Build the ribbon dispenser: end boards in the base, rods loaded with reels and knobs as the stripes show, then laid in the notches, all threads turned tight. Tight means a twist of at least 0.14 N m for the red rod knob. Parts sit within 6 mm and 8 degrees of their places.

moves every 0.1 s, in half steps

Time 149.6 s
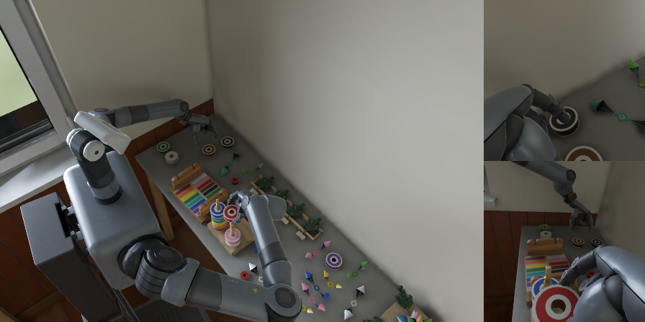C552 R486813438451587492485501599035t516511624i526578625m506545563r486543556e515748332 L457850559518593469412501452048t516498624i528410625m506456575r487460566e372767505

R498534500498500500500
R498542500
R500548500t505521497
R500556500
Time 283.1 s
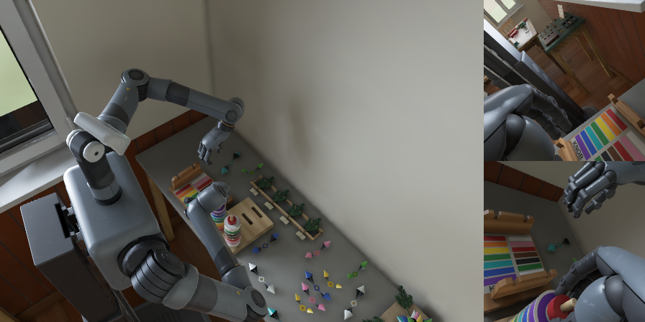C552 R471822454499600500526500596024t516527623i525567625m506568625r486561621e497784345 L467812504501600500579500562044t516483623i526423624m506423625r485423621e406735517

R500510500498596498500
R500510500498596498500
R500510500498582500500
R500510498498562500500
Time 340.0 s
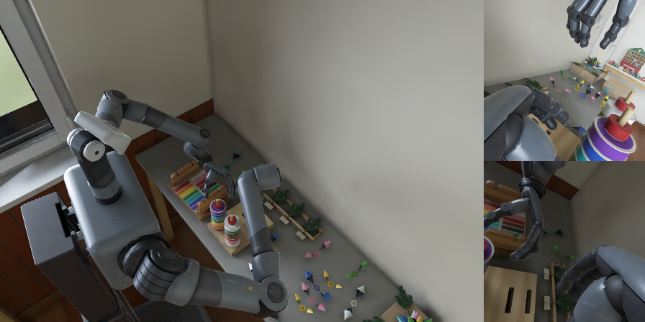C552 R509806452505599488487513598043t516517623i526576625m506577624r485577621e509767346 L473835470497551414400500503078t517501624i528406625m506406625r483406621e384756513

L500514476
L501504492
hold
hold
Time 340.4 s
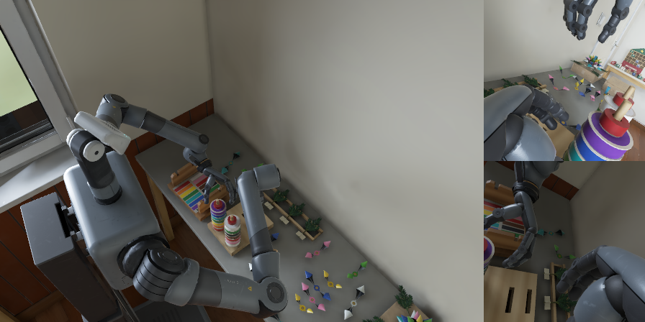C552 R509806452505599488487513598043t516517623i526576625m506577624r485577621e509767346 L473837467498550414400500502078t517501624i528406625m506406625r483406621e383758512

L499504492
L498510484
L498514475e492524489
L498516473t500497500i500503500m500503500r500503500e486530486
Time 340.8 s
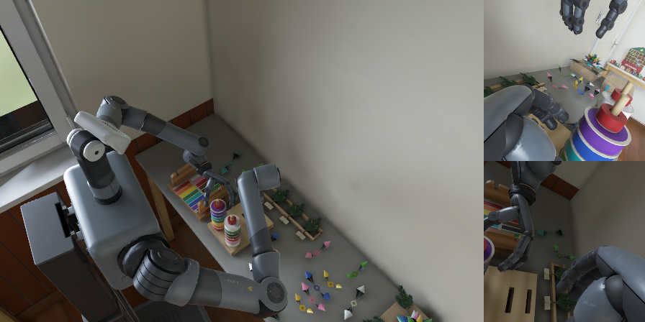C552 R509806452505599488487513598043t516517623i526576625m506577624r485577621e509767346 L473838465498551414400500502078t517501624i528406625m506406625r483406621e382761511

L498516471t500495500i500505500m500505500r500505500e488528486
L498516471t500495500m500505500r500505500e492524487
L498514473t500495500i500505500m500505500r500505500e496518489
L499510480t500495500i500505500m500505500r500505500
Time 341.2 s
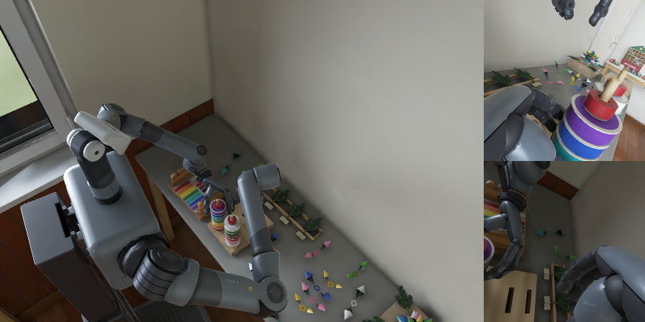C552 R509806452505599488487513598043t516517623i526576625m506577624r485577621e509767346 L473842458498551414400500502067t517496624i527412625m506411625r484411621e380766508

L500506490t500495500i500505500m500505500r500505500
Lt500495500i500505500m500505500r500505500
L500500500t500496500i500505500m500505500r500505500
Lt500496500i500505500m500505500r500505500
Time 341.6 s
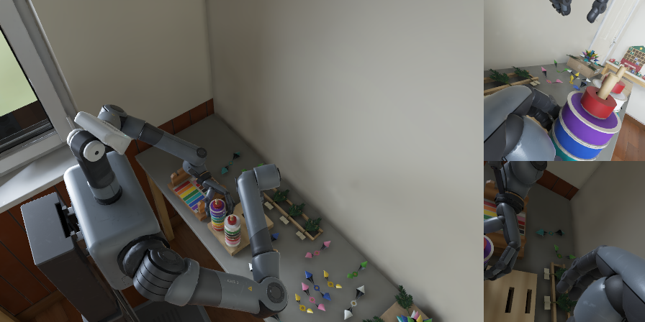C552 R509806452505599488487513598043t516517623i526576625m506577624r485577621e509767346 L473843456498551414400500502056t517490624i527417625m506417625r484418621e380767508

Lt499500500i500501500m500501500r500505500
Lt501484498i499507499m500503499
Lt502468494i499516498m500508498
Lt504458489i498523496m500512497
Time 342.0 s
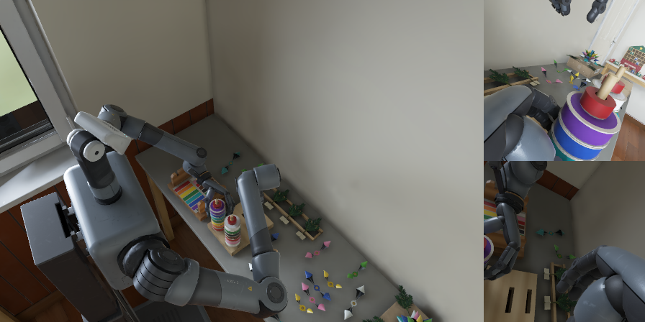C552 R509806452505599488487513598043t516517623i526576625m506577624r485577621e509767346 L473843456498551414400500502053t517488623i527419625m506418624r485422621e380767508

Lm500513497r500501500
Lt504460488i498527494m500517496r500506499
hold
Lr500506499
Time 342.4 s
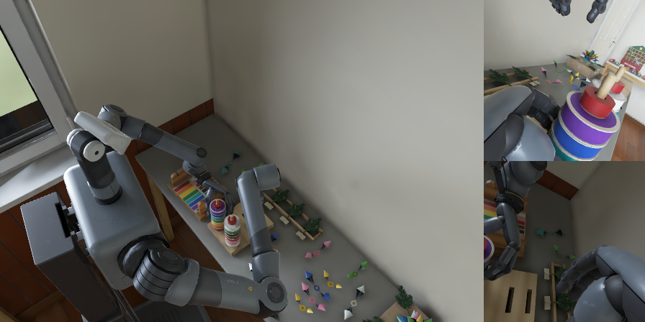C552 R509806452505599488487513598043t516517623i526576625m506577624r485577621e509767346 L473843456498551414400500502051t516486623i527419625m506418624r485424621e380767508

hold
L498498500
L498488500
L500474500
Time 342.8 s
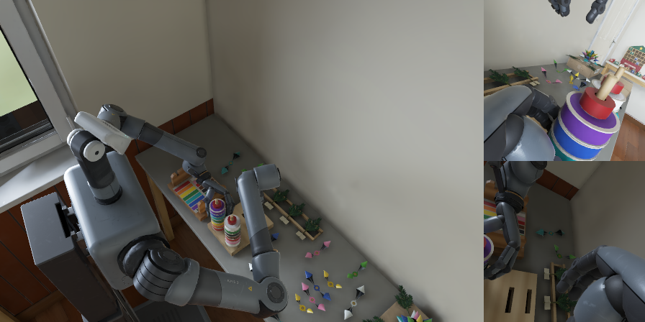C552 R509806452505599488487513598043t516517623i526576625m506577624r485577621e509767346 L472842456498551414400500502051t516486623i527419625m506418624r485424620e380766508

L502458500t506459488
L500444500
L502432502
L505428509502500502500e497438522
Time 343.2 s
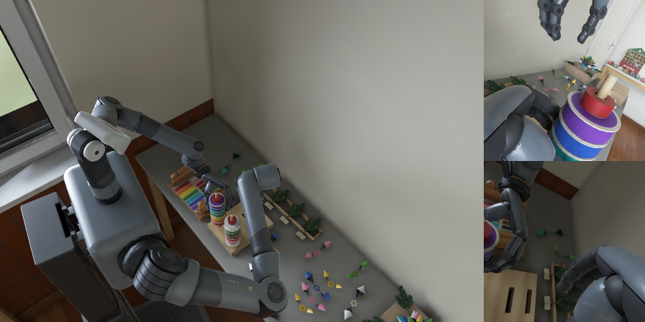C552 R509806452505599488487513598043t516517623i526576625m506577624r485577621e509767346 L473831457498551414400500502051t517486624i527419625m506418624r485425620e377758511

L512434526509500507500
L524446544514500514500
L533464562521500519500
L539476573527500522500
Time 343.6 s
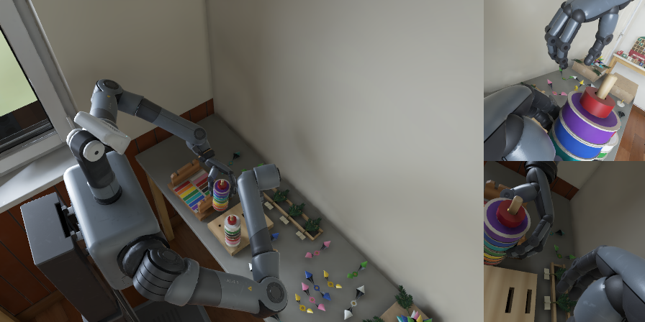C552 R509806452505599488487513598043t516517623i526576625m506577624r485577621e509767346 L477819466493559420401490501051t517486624i527420625m506418624r485425620e382743516

L543482579529498523500
L541484579529498525500
L533488574529500525500
L523492564529500525500
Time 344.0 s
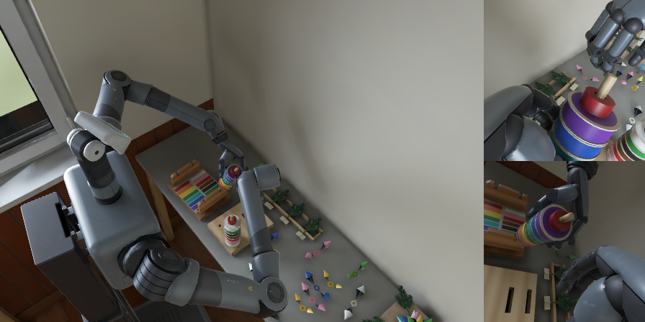C552 R509806452505599488487513598043t516517623i526576625m506577624r485577621e509767346 L486816483481573434404472497050t517486624i527420624m506418624r485425620e391736518

L503502545529498523500
L482510526529498523500
L460518512529500523500
L445524502529500523500
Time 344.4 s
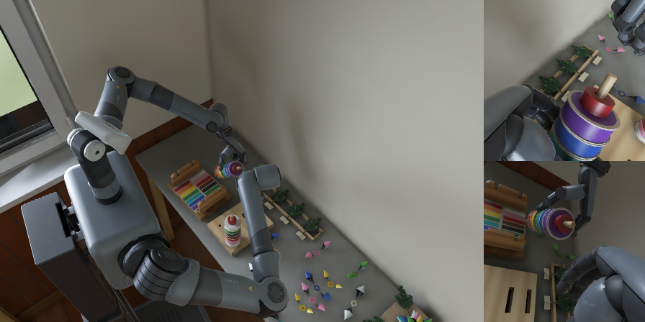C552 R509806452505599488487513598043t516517623i526576625m506577624r485577621e509767346 L482819491468581451410457488050t517486624i527420624m506418624r485425620e393733518

L442526497529500525500
L442528497529500525500e498488502
L444528497529500525500
L446528498529500525500
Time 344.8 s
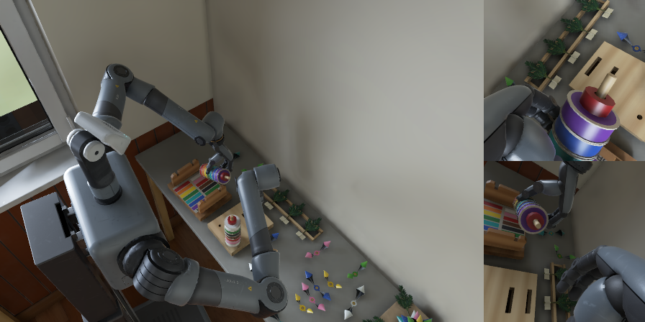C552 R509806452505599488487513598043t516517623i526576625m506577624r485577621e509767346 L469825492453583469420445477050t517486624i527420624m506418624r485425620e392731518

L444528497529500525500
L442528497529498525500
L444528497529498525500
L446530498527500524500
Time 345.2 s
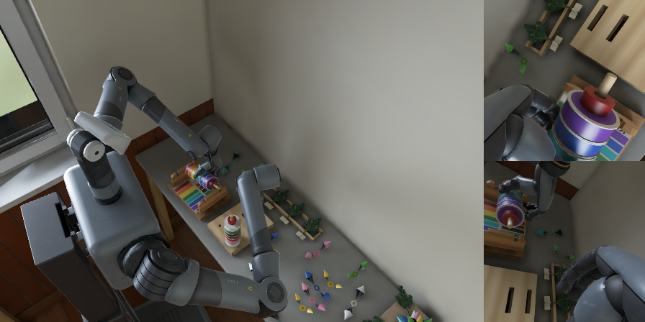C552 R509806452505599488487513598043t516517623i526576625m506577624r485577621e509767346 L456832492438577486431438462050t517486624i527420624m506418624r485425620e394734518

L448532498527500522500
L454534499525500520500
L464536499518500517500
L476532498510500512500
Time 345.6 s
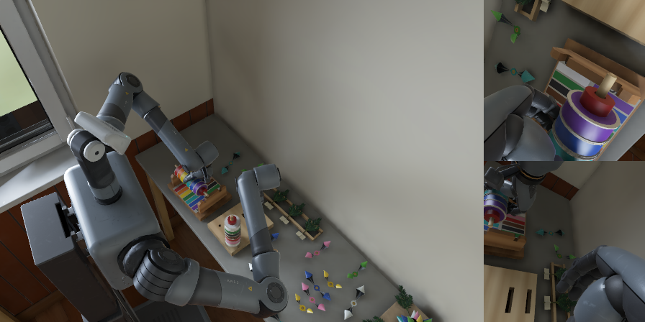C552 R509806452505599488487513598043t516517623i526576625m506577624r485577621e509767346 L445839492427568499441436451050t517486624i527420624m506418624r485425620e398740517

L488518500505500505500
hold
hold
hold
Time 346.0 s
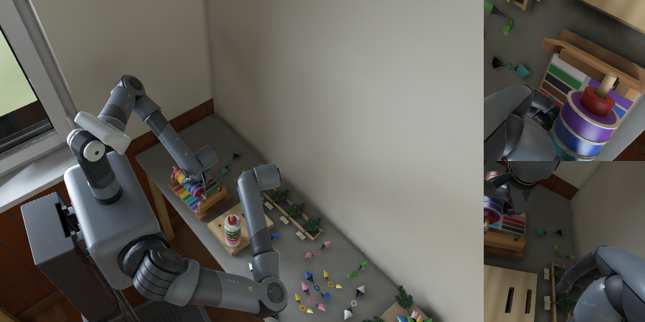C552 R509806452505599488487513598043t516517623i526576625m506577624r485577621e509767346 L443842493425567501442436449050t517486624i527420624m506418624r485425620e399742517

L500504498498502498500
L500510498495502495500
L500514500495500495500
L500516500495500495500
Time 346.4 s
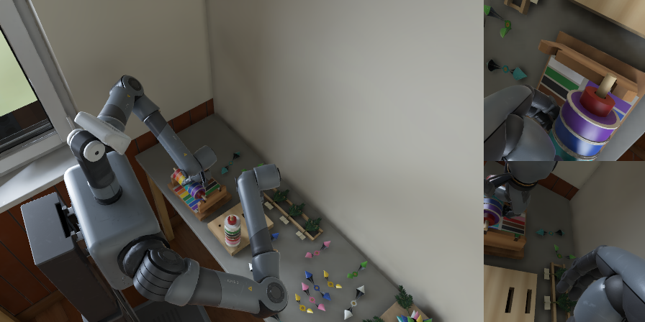C552 R509806452505599488487513598043t516517623i526576625m506577624r485577621e509767346 L444844492427569499440436452050t517486624i527420624m506418624r485425620e398743517

L500520500
L500522500
L500522498
L500520498
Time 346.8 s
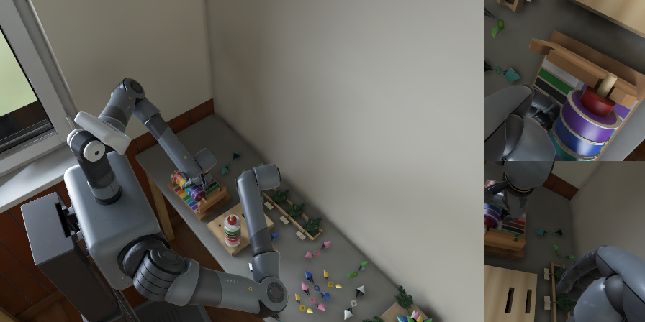C552 R509806452505599488487513598043t516517623i526576625m506577624r485577621e509767346 L444849492428569499440436453050t517486624i527420624m506418624r485425620e398745516

L500514500
L498508500
L498504500
hold
hold
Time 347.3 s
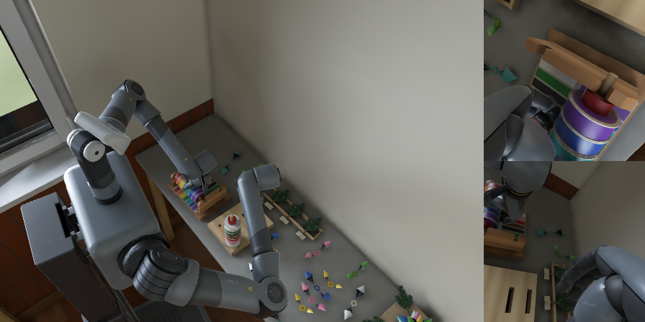C552 R509806452505599488487513598043t516517623i526576625m506577624r485577621e509767346 L444851492428569499440436452050t518486624i527420624m506418624r485425620e399747516

R487500492502492502500 Lt502468492i499519497m500512498r500502500
R472500482504484503500 Lt500489499i500506500m500504500r500501500
R460498474506476503500 Lt500501500i500499500m500499500r500499500
R450500468505470507500 Lt500501500i500499500m500499500r500499500
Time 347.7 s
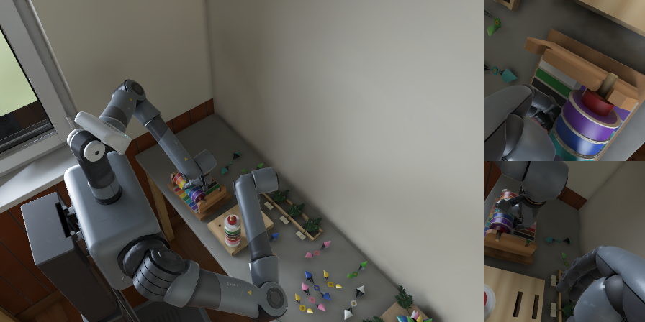C552 R503806449505599491476510597043t516517623i526576625m506577624r485577621e509768342 L444851492428569499439436452053t518487624i527419625m506417625r485425620e399747516

R448504468505468507500 Lt500501500i500498500m500498500r500498500
R449510466505466507500 L502498500t500501500m500498500r500498500
R449516466505466507500 L510478500t500505500i500495500m500495500r499493500
R450524468505468507500 L520452499t500512500i501489500m500490500r499487500e507470505
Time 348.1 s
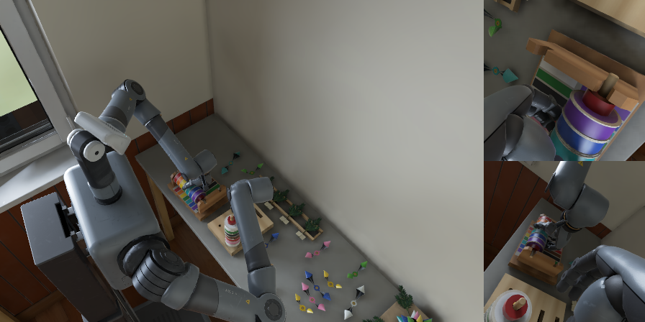C552 R492808442502600496452504587043t516517623i526576625m506577624r485577621e507769335 L444849492428569499439436452059t518490624i527415625m506414625r485421620e399746516

R458526473505474505500 L532432501t499513499i502484499m500488499r499485501
R469524477503480505500 L542422502496500497500t499508500i501489500m500493500
R484514487 L552430504493500495500i500498500m500499500
R494504497 L561444509487500490500t500499500i500505500m500502500
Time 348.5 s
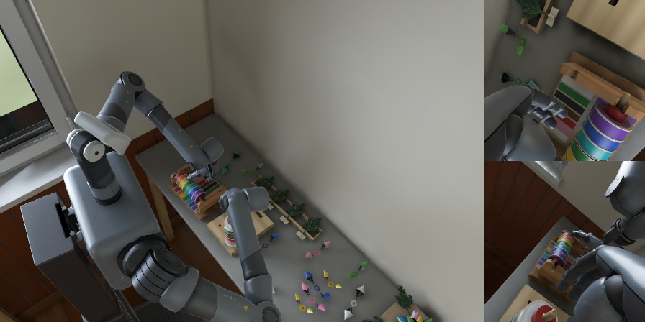C552 R485812437499600500439500579043t516517623i526576625m506577624r485577621e505771331 L453834493430571497438437454083t517502624i528401625m506404625r483407621e400738517

R500500502500500500500 L573464515480500485500t500499500
L582478519477500480500
L588484520475502478500
L590484518473502476500
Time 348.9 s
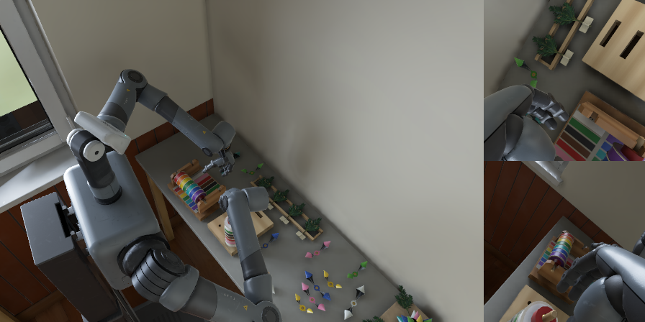C552 R485812437499600500439500579043t516517623i526576625m506577624r485577621e505771331 L471828496440578485429439466078t517501624i528406624m506406624r483407621e403737517

L585486515473500476500
L577490510471500475500e521506497
L557498497473500478500
L538502479475500478500
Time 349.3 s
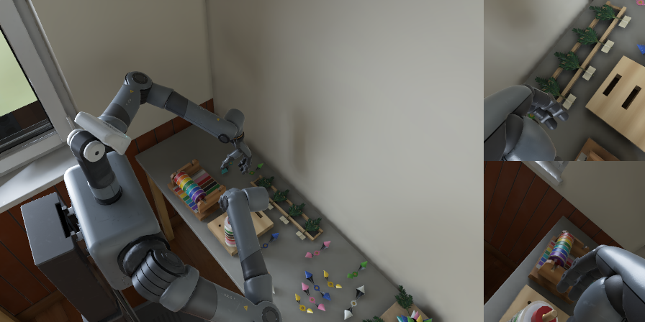C552 R485812437499600500439500579043t516517623i526576625m506577624r485577621e505771331 L489826496454583468419446478078t517501624i528406624m506406624r483407621e407738516

L514508462473500476500
L498510447473500476500
L489514442473500478500
L489516440471500475500
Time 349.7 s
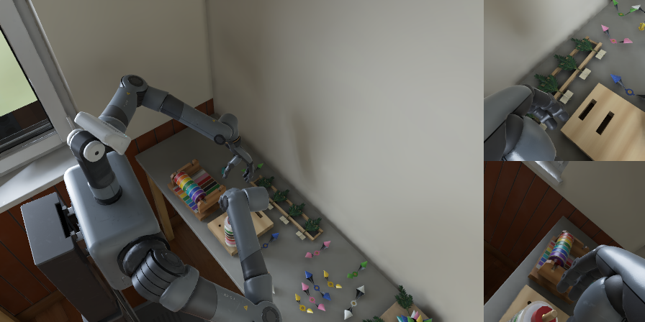C552 R485812437499600500439500579043t516517623i526576625m506577624r485577621e505771331 L490828485468581451410458489078t517501624i528406624m506406624r483407621e402742517

L491516440471500475500
L491516440471500477500
L491516438471500477500
L491518440473500478500
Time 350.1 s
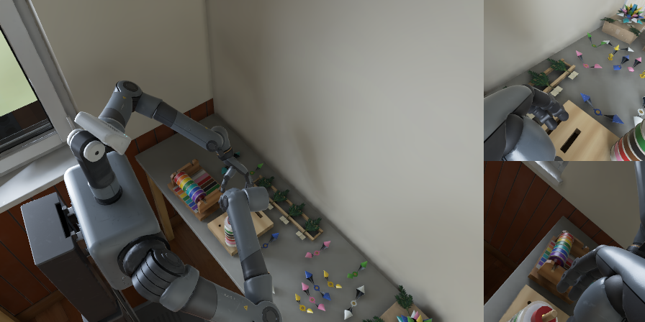C552 R485812437499600500439500579043t516517623i526576625m506577624r485577621e505771331 L489831472482573434404473497078t517501624i528406624m506406624r483407621e396748516

L491516440473500478500
L493516440473500478500
L493518442473502478500
L492516444475502480500
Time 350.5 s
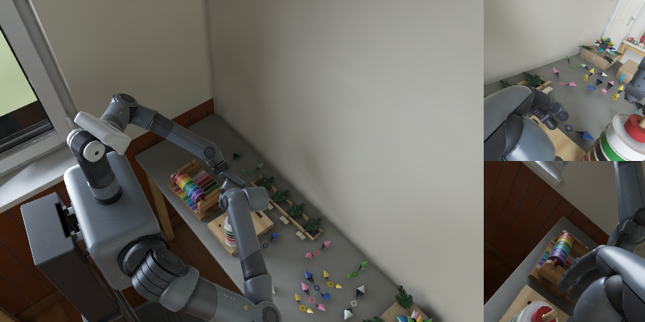C552 R485812437499600500439500579043t516517623i526576625m506577624r485577621e505771331 L487835458493560421401489501078t517501624i528406624m506406624r483407621e390761512

L493514452478500483500
L496510463484500485500
L497506479491500493500
L499502494496500497500
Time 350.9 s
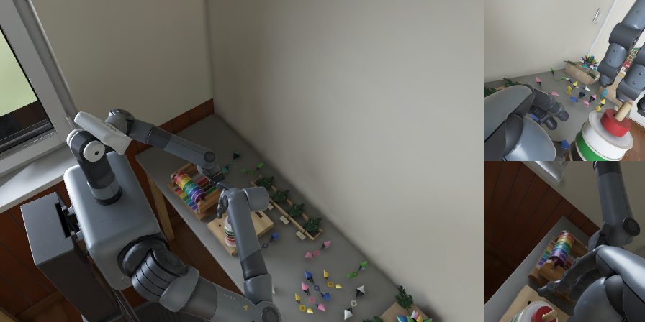C552 R485812437499600500439500579043t516517623i526576625m506577624r485577621e505771331 L486836450498551414400500502078t517501624i528406624m506406624r483407621e387771506

hold
hold
R500508500 L499504492
R498516500 L499508482
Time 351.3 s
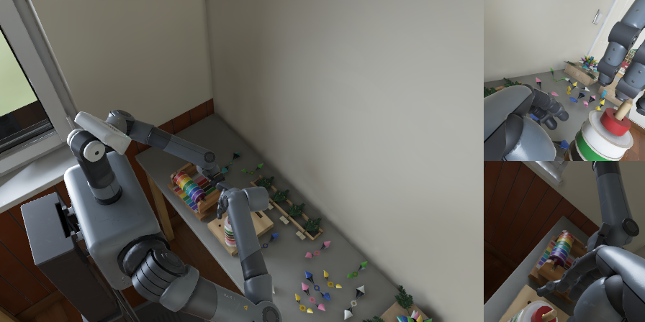C552 R485813437499600500439500579043t516517623i526576625m506577624r485577621e505771331 L486837449498550414400500502078t517501624i528406624m506406624r483407621e387772506

R498522500 L500512474e509504497
R500526498 L500516472t500497500i500504500m500503500r500502500e511506496
R500530498 L500518472t500495500i499506500m500505500r500504500e509510493
R500530500 L498518471t500495500i499506500m500505500
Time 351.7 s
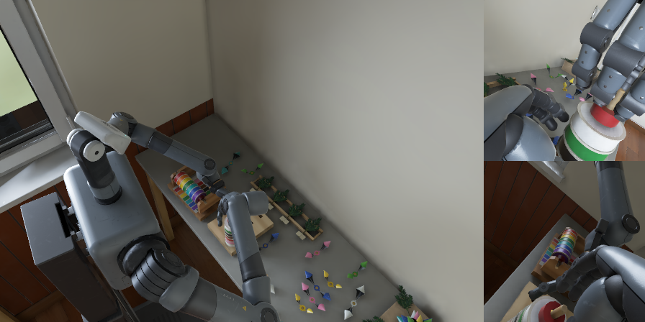C552 R484818437499600500439500579043t516517623i526576625m506577624r485577621e503773331 L486840443498550413400500502073t517498624i528409624m506408624r483408621e388773505

R500524500 L498514473t500495500i499506500m500505500r500504500
R500518500 L499512480t500495500i499506500m500505500r500504500
R500510500 L500506490t500495500i499506500m500505500r500504500
R500504500 Lt500496500i499506500m500505500r500504500
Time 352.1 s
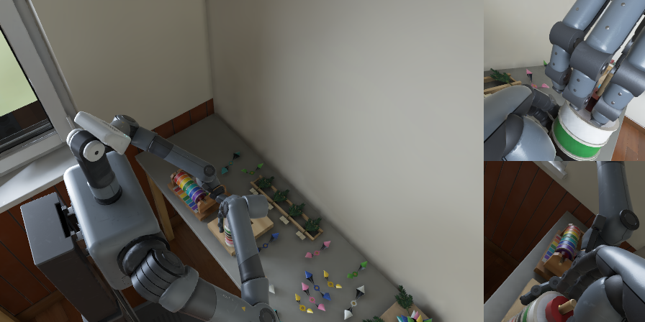C552 R485823437499600500439500579043t516517623i526576625m506577624r485577621e502774331 L486843439498550413400500502060t517492624i527417624m506415624r484413621e389775503

Lt500496500i499505500m500505500r500504500
Lt500496500i500500501m500505500r500505500
Lt499500500i500501500m500500501r500505500
Lt501485499i499509499m500504499r501507500
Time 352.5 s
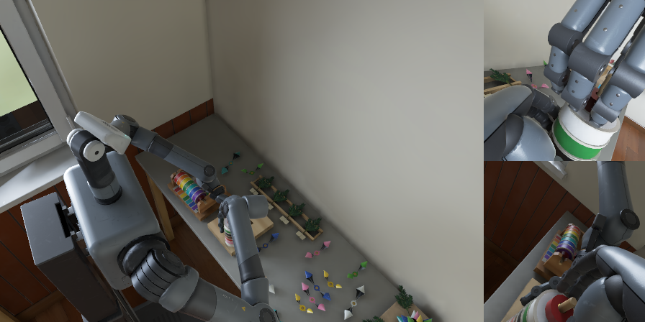C552 R485823437499600500439500579043t516517623i526576625m506577624r485577621e502774331 L486843439498550414400500502056t517491624i527418625m506418625r484419621e389775503

Lt502469495i499518497m500509498
Lt504458489i498524495m500513497
Li498524495r500507499
Lt504459488i498527494m500516496
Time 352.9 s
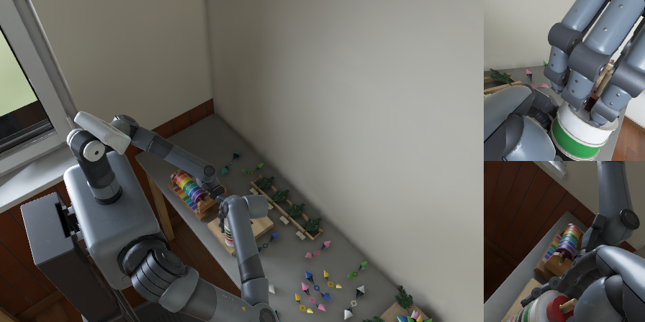C552 R485823437499600500439500579043t516517623i526576625m506577624r485577621e502774331 L486843439498550414400500502051t517487623i527420625m506418625r485423621e389775503

hold
L500506500
L500510500
L498512500
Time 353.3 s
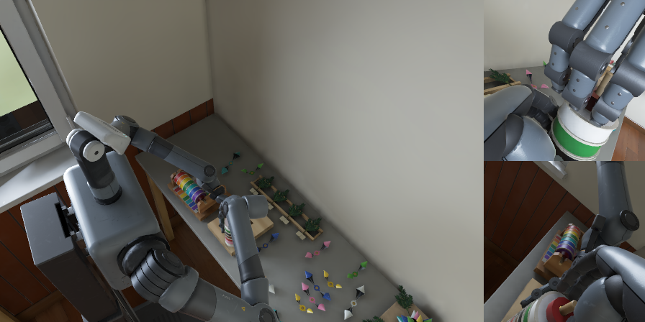C552 R484823437499600500439500579043t516517623i526576625m506577624r485577621e502774331 L486843439498550413400501502051t518487624i527420625m506418624r485424621e389776503

L498512502
L498514502
hold
hold
R504500501t500503500i500498500m500498500r500497500
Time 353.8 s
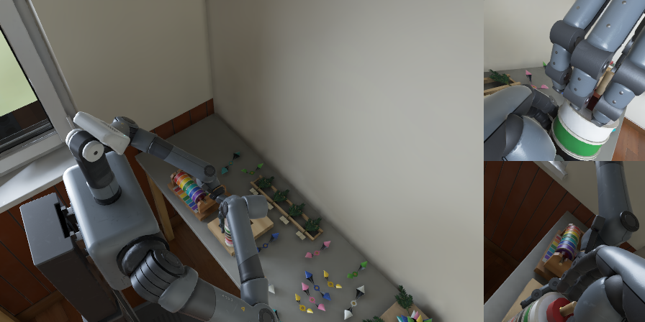C552 R484823437499600500439500579043t516517623i526576625m506577624r485577621e502774331 L486843439499550413400501502051t519487624i527420625m506418624r485424621e389776502

R506502501t500505500i500495500m500496500r500495500 L498514502
Rm500496500
Rt500504500i500496500m500496500r500495500 Lt501459488m500515497
Ri500496500m500496500r500495500
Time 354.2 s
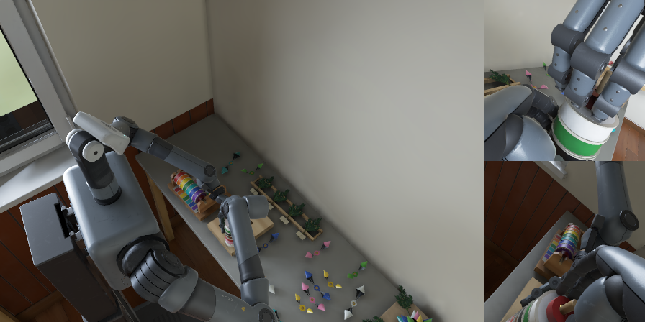C552 R485823437499600500439500579034t516522623i526571625m506573624r485572621e502774331 L486843439499550413400501502051t519487624i527420625m506418624r485424621e389776502

Rt500503500i500496500m500496500r500495500
R502500502500508500500t500503500i500496500m500496500r500495500
R502500502500518500500i500496500m500496500r500495500
R502500500500526500500t500498500i500498500m500496500r500495500 Lt502459487i498526494m500514497r500506499
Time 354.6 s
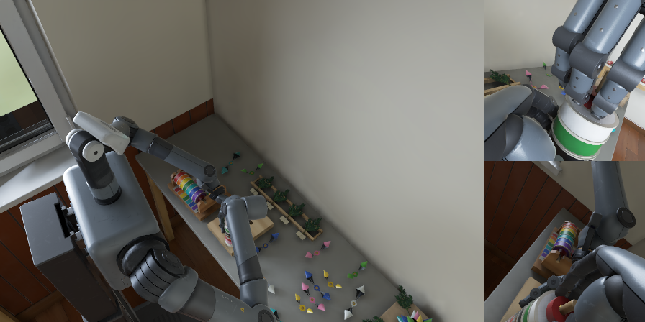C552 R485823437499600500445500583028t516523623i525567625m506568624r486565621e502775330 L486843439499550413400501502051t519487624i527420625m506418624r485424621e389776502

R502500500500530500500t501501500m500501500r500497500
R502502500500534500500t502513497i500494498m500498499
R502502500500534500500t503524493i499488496m500495498
R502500502500532500500t502523493i499488496m500494498
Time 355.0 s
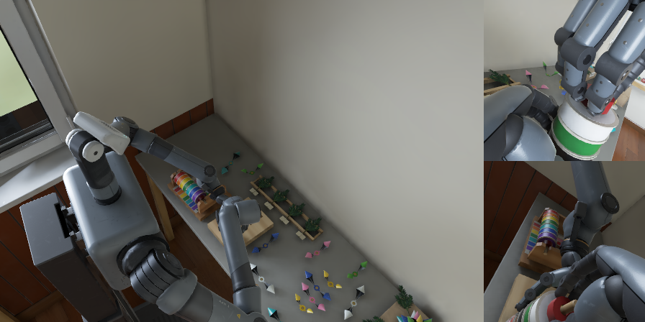C552 R485823437499600500467500594025t516525623i525566624m506568624r486562621e497778326 L486843439499550413400501502051t519487623i527420625m506418624r485424621e389776502

R502500502500532500500t503522494i499487496m500492498
R500500502500534500500t503522494i499486496r500499500
R500500502500534500500t504523493
R500500502500534500500t504524493i499485496m500491497
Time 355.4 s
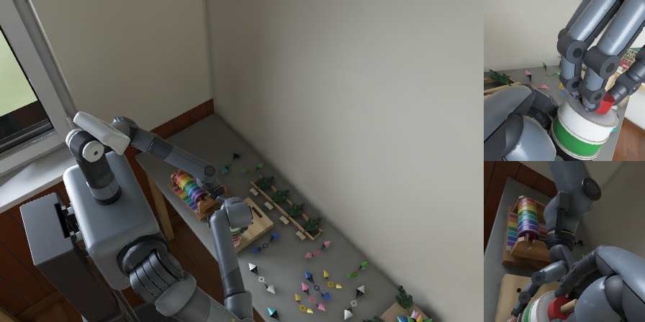C552 R485823437499600500492500600024t516526623i525566624m506568625r486562621e492783325 L486843439499550413400501502051t519487623i527420625m506418624r485424621e389776502

R502500500500534500500t504527491i499484494
R502500502500532498500i499483494m500490496
R502500502500532498500t505529490i499482494 L496516499
R500500502500532500500t505530489m500489496
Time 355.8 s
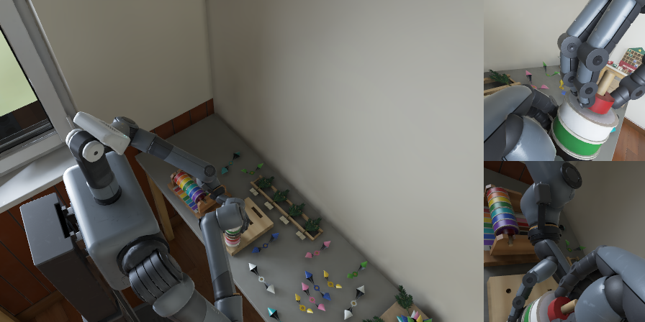C552 R485823437499600500517500598024t515526623i525565624m506568624r486561621e485789325 L486843439499550413400501502051t519487623i527420625m506418624r485424621e389776502

R500500502500534500500
R502500500500534500500
R502500500498532500500t506530489
R502500502498532500500
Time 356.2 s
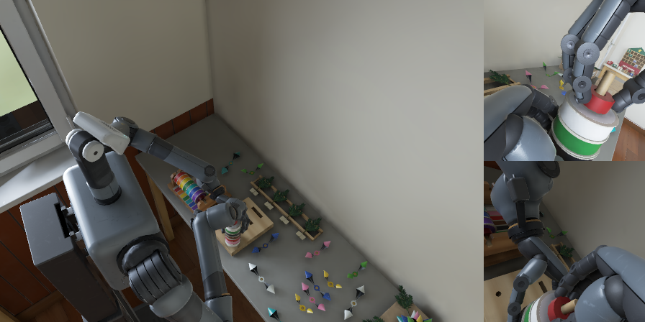C552 R485823437499600500542501591023t515527623i525566625m506568625r486561621e478794327 L486843439499550413400502502051t519487623i527420625m506418624r485424621e389777502

R502500502500534500500
R502500502500534500500
R502500500500532500500
R502500500500532500500
